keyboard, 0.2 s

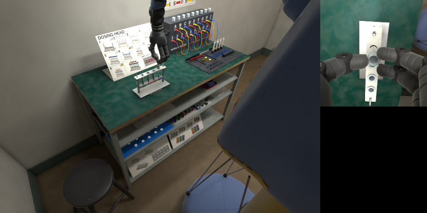R -13 493 923, 2 100 2, 61 0 -79, 12, tips 0 -20 159, 15 14 160, -15 16 160. Base. Camera 1474, 0 68 73, 100 1 0

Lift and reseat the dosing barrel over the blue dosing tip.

> f5 x12
